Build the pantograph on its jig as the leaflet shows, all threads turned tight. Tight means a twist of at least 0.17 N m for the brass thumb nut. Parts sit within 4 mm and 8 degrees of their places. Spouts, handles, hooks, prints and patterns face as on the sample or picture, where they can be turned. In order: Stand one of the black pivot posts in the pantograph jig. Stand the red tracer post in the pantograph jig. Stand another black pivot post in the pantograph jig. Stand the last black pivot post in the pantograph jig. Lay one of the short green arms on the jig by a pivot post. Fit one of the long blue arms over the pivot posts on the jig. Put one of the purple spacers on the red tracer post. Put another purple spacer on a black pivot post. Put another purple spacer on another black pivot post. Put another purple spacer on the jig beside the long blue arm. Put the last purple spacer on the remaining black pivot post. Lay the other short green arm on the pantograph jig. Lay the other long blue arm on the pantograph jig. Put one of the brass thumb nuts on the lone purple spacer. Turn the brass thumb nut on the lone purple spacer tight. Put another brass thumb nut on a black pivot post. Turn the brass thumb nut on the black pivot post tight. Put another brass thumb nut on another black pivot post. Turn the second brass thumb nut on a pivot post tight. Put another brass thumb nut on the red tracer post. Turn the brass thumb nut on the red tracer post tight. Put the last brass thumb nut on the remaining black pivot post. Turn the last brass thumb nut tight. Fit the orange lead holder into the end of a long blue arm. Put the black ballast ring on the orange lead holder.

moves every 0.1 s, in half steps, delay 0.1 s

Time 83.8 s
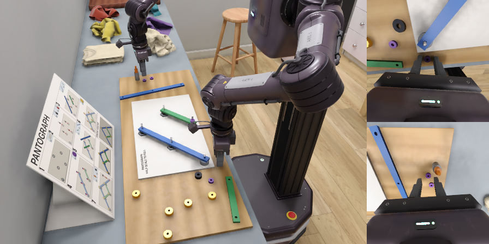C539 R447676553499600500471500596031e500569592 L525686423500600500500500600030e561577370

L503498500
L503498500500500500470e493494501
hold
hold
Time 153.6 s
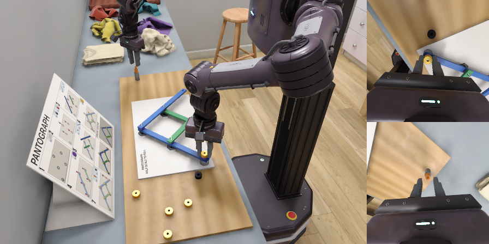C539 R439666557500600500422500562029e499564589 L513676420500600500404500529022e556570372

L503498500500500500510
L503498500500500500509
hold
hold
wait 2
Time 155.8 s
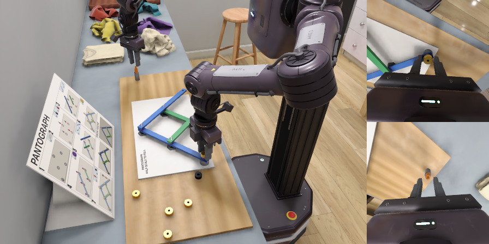C539 R439666557500600500422500562029e499565589 L513676420500600500558500418031e559576371

L501500501500398500500
L503500500500398500500e496506504
L501498499500396500500
L501498501500396500500
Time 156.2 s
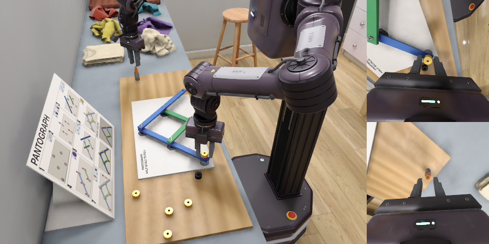C539 R439666557500600500422500562029e499564589 L513675420500600500600500493031e560578371

L503500500500398500500
L503500500500398500500e494502503
L503500500500398500500
L501498501500398500500
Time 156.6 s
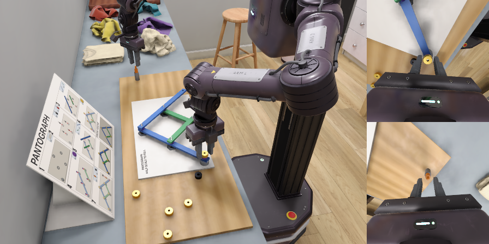C539 R439666557500600500422500562029e499565589 L513676420500600500575500566031e560579371

L503498500500398500500
L501498501500398500500
L500498500500398500500
L503500500500398500500e494500503
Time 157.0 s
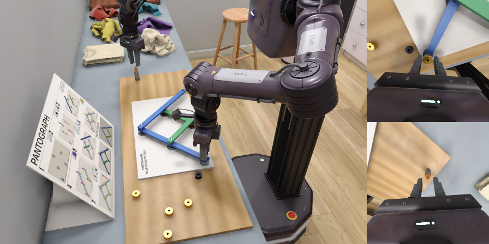C539 R439666557500600500422500562029e499565589 L513676420500600500517500599031e561581371

L503500500500404500500
L501498501500440500500
hold
hold
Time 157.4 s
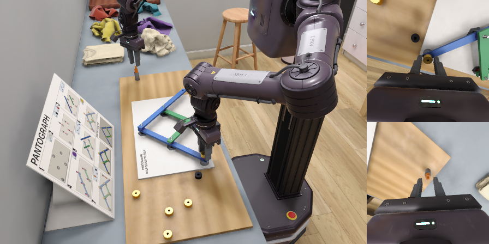C539 R439666557500600500422500562029e499565589 L513676420500600500454500589031e561581371

L503500500500500500469
hold
hold
hold
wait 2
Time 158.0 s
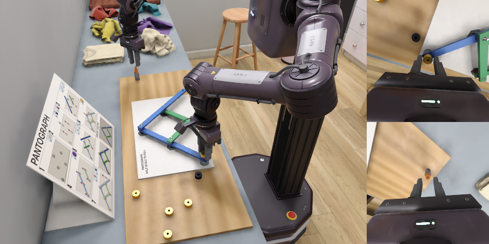C539 R439666557500600500422500562029e499565589 L513676420500600500453500588024e561581371

hold
hold
L500498500500544500500
L500498500500588500500
L500498500500602500500
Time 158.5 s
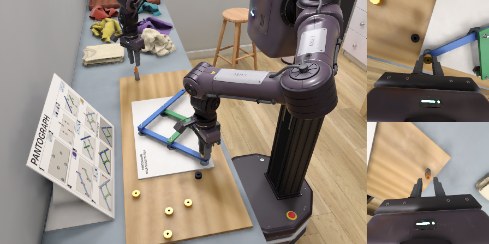C539 R439666557500600500422500562029e499565589 L513676420500600500475500597022e561581371

L500498500500598500500
L501498501500572500500
L501498501500546500500e491494503
L501498501500536500500
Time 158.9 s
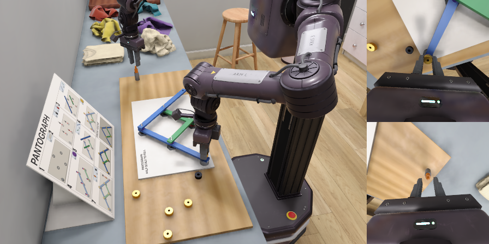C539 R439666557500600500422500562029e499565589 L513676420500600500532500595022e561581371

L501498501500534500500
L501498501500534500500
L501498501500538500500
L501498501500562500500
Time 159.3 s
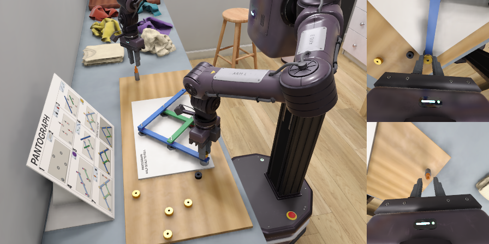C539 R439666557500600500422500562029e499565589 L513676420500600500557500582022e560580371

L501498501500588500500e493492501
L501498501500600500500
L501498501500602500500
L501498501500604500500
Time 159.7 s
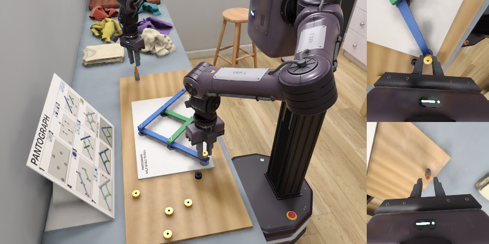C539 R439666557500600500422500562029e499564589 L513676420500600500594500535022e560578371

L501498501500604500500e493492501
L503498503500602500500
L503498503500602500500
L503498503500602500500e489486503
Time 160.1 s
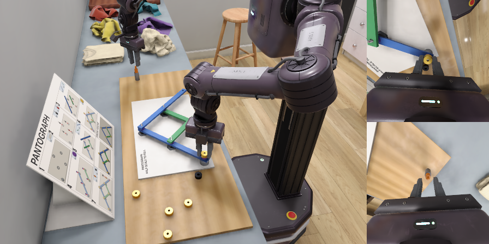C539 R439666557500600500422500562029e499564589 L513676420500600500591500459022e559577371

L504498501500602500500
L504498501500604500500
L504498501500598500500
L504498501500574500500
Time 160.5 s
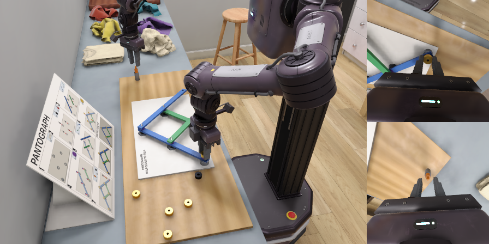C539 R439666557500600500422500562029e499565589 L512676420500600500535500406022e559575371

L504498501500548500500
L504498501500536500500
L503498500500534500500
L503498500500534500500
